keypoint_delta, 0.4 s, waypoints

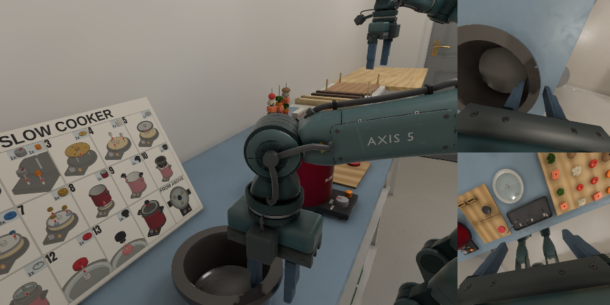R 475 113 967, 0 100 0, 70 0 71, 110. L 47 327 300, 0 100 0, 86 0 -52, 39. Base. Camera 399, -2 38 92, 100 4 0

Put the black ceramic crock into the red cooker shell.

R500500500 L499502500469501519536501480 B499500500
